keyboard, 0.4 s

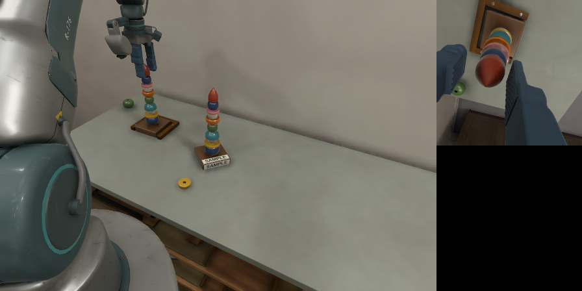R -257 330 846, -1 100 0, -42 0 -91, 49. Base. Camera 1352, 2 60 80, 100 -4 0

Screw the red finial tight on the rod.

> d15 f1 w1 q47
